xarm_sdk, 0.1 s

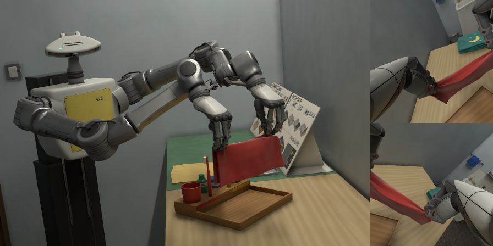R 802 -36 1062, 1 0 -100, 98 -22 1, 0, tips 16 37 134, 26 50 134, 9 54 137, -11 51 132. L 838 154 1062, 1 0 -100, -98 22 -1, 0, tips 17 -41 135, 24 -53 135, 4 -53 136, -11 -51 132. Base. Camera 1680 -1080 1416, -68 70 -20, 73 68 -10
right.set_servo_cartesian([801.7, -36.2, 1062.1, 179.4, -0.1, 77.3])
right.set_gripper_position(0)
right.move_thumb(16.3, 37.3, 134.4)
right.move_index(25.7, 50.0, 134.3)
right.move_middle(9.0, 53.7, 136.7)
right.move_ring(-11.1, 51.2, 131.6)
left.set_servo_cartesian([838.4, 154.2, 1062.4, -179.2, 0.0, -102.8])
left.set_gripper_position(0)
left.move_thumb(16.8, -40.6, 134.9)
left.move_index(24.1, -52.6, 135.2)
left.move_middle(3.9, -52.7, 135.7)
left.move_ring(-11.5, -51.2, 131.6)
base.move(0.0, 0.0, 0.0)

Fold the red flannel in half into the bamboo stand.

right.set_servo_cartesian([769.2, -17.1, 1044.3, 179.4, -0.1, 79.4])
right.move_thumb(20.3, 69.2, 120.4)
right.move_index(19.6, 34.7, 126.9)
right.move_middle(5.2, 42.1, 129.6)
right.move_ring(-11.1, 52.0, 131.6)
left.set_servo_cartesian([798.9, 174.7, 1044.1, -179.2, 0.0, -100.7])
left.move_thumb(20.5, -74.0, 119.1)
left.move_index(20.0, -33.6, 126.2)
left.move_middle(5.8, -43.6, 130.1)
base.move(0.1, 0.0, 0.0)
